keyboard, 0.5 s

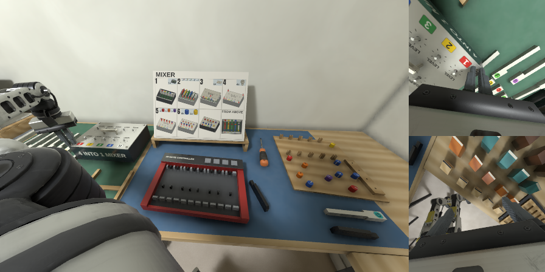R 475 213 -154, 0 100 0, 77 0 -64, 110. L -556 363 436, 0 100 0, -85 0 -52, 8. Base. Head 40 37. Camera 460, 0 60 80, 100 0 0

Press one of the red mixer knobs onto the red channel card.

L> r12 z12
